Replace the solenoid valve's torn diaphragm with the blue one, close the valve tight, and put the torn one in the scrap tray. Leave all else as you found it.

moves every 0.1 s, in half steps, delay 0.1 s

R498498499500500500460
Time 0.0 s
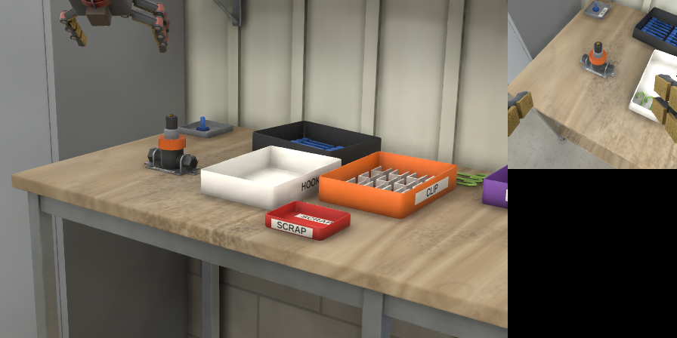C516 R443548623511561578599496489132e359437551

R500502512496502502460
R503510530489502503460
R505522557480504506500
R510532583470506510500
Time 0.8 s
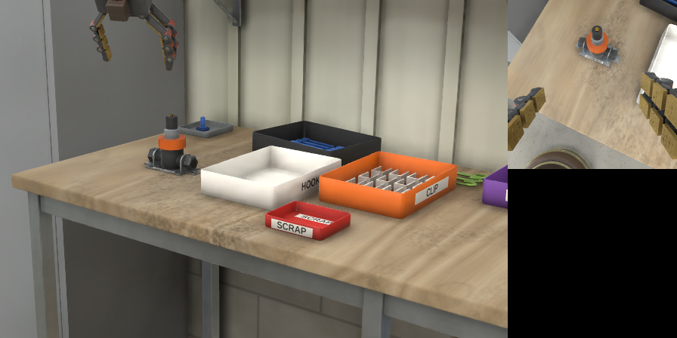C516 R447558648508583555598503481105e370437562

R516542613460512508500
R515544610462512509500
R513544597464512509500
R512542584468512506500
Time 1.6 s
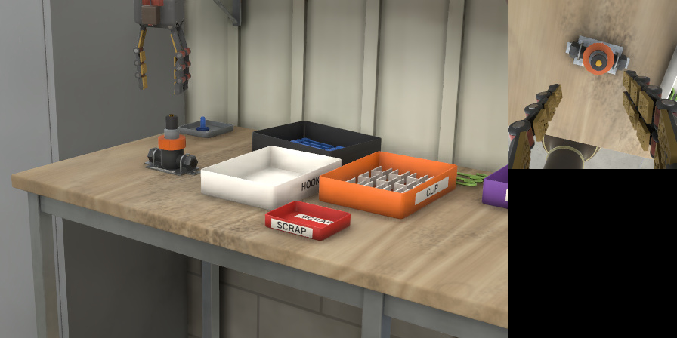C516 R453577687501600507594501465074e393460606

R502516527490504501500
R499504509
hold
hold
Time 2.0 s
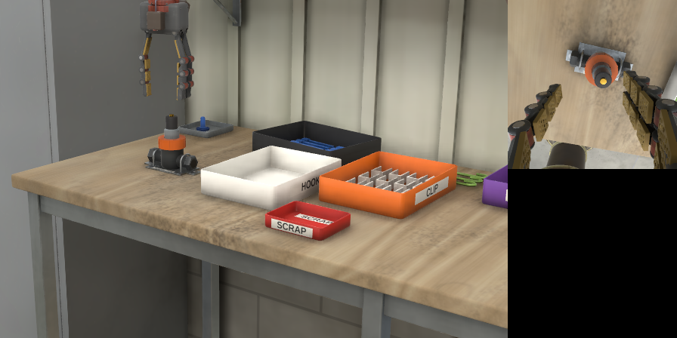C516 R454581693500600499593500463074e397468615

hold
R500498500
hold
R498494499
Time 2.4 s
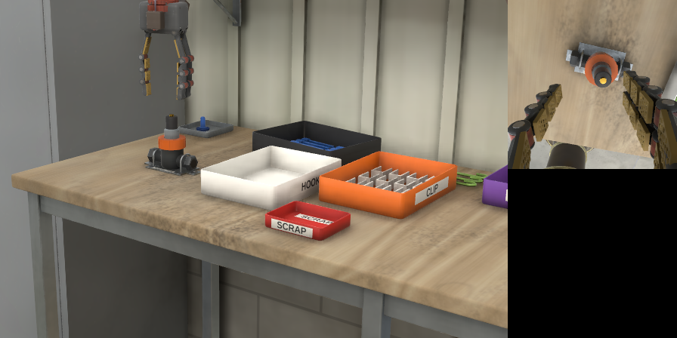C516 R454580693500600500593500463074e397468615

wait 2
R499496497
hold
R501500498
R505514496
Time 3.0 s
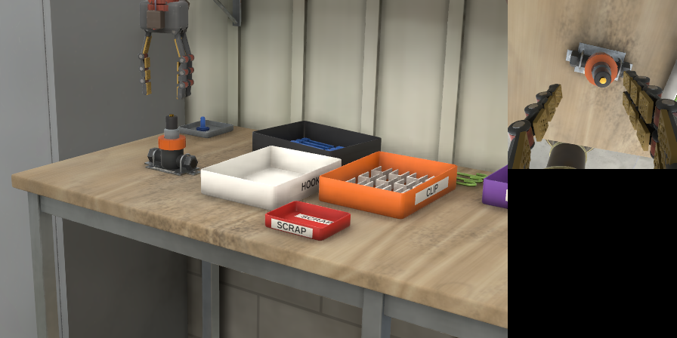C516 R454580693500600500593500463074e397468615

R510534492
R515560488
R515576488
R509584489
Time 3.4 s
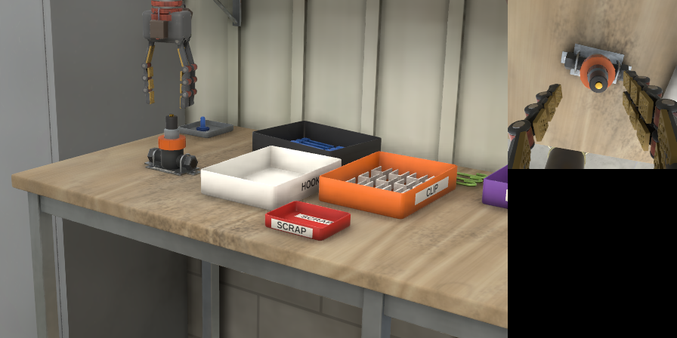C516 R456587692500600500593500463074e399471616

R503578495500500500494
R498560496
R497538498
R498516499
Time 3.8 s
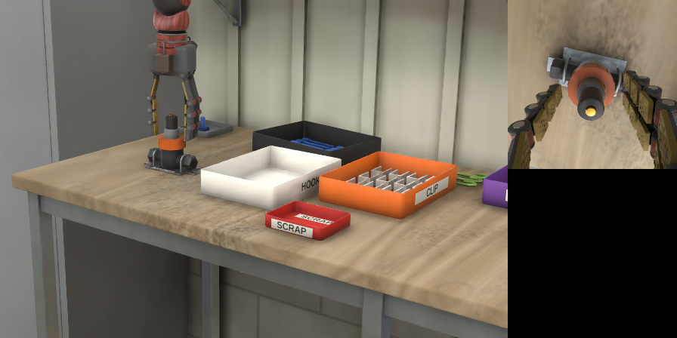C516 R458603691500600499593500463074e403479620

hold
hold
hold
hold
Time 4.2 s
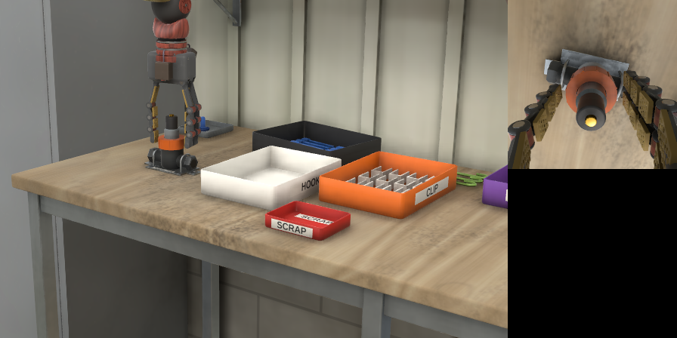C516 R458606691500600500593500463074e403480621

R498496499500500500473
hold
hold
hold
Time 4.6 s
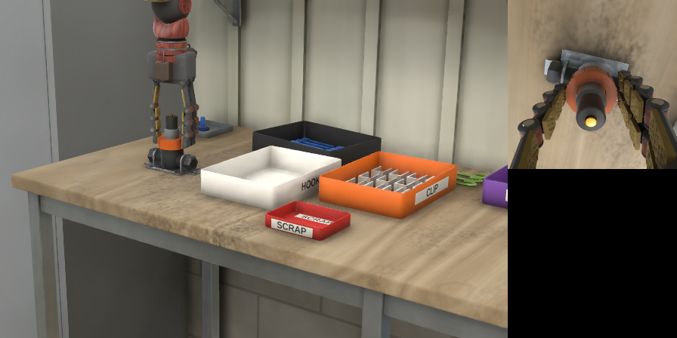C516 R458606691500600500593500463058e403480621

hold
hold
hold
hold
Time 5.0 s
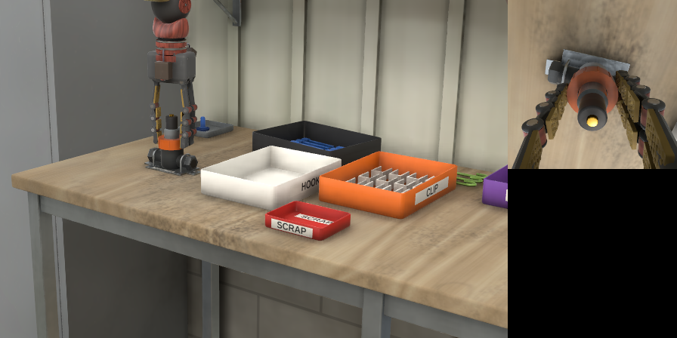C516 R458606691500600500593500463056e403480621

R499496497500454500500
R499496497502408501500
R499496497502382501500
R500496496502380501500
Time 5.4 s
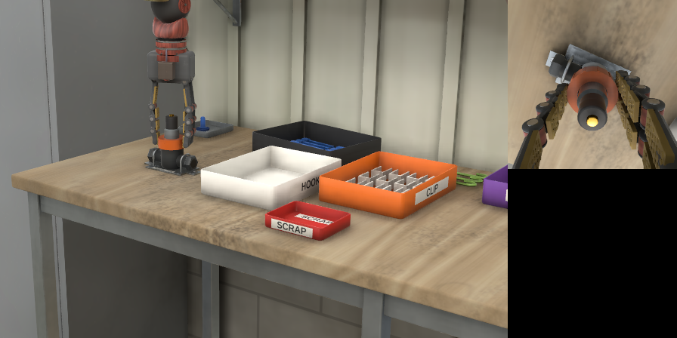C516 R457606691500600500600500492055e403480621

R502498497502380501500
R502498497502380501500
R502498497501380503500
R504498498501380503500
